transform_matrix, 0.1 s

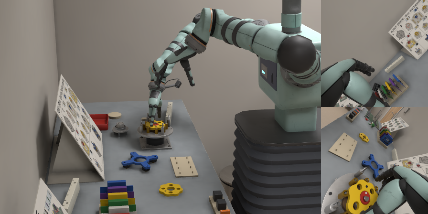R 444 -248 105, 0 0 -100, 43 90 0, 58, tips 13 -9 103, 13 85 105, 5 37 62. L 437 239 404, 0 0 -100, -100 0 0, 81, tips 13 10 103, 18 -89 104, 3 -90 105. Base. Camera 643 1691 859, -11 -93 -34, -99 11 0
right matrix: -0.904 0.428 -0.003 0.444 0.428 0.904 0.002 -0.248 0.003 0.001 -1.000 0.105; gripper: 0.058; thumb: 0.013 -0.009 0.103; index: 0.013 0.085 0.105; middle: 0.005 0.037 0.062
left matrix: 0.001 -1.000 0.001 0.437 -1.000 -0.001 -0.001 0.239 0.001 -0.001 -1.000 0.404; gripper: 0.081; thumb: 0.013 0.010 0.103; index: 0.018 -0.089 0.104; middle: 0.003 -0.090 0.105
base: 0.000 0.000 0.000

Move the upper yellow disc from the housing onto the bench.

right matrix: -0.903 0.429 0.000 0.444 0.429 0.903 0.001 -0.248 0.001 0.001 -1.000 0.094; index: 0.013 0.087 0.104; middle: 0.005 0.036 0.062
left matrix: 0.001 -1.000 0.003 0.437 -1.000 -0.001 -0.001 0.239 0.001 -0.003 -1.000 0.404
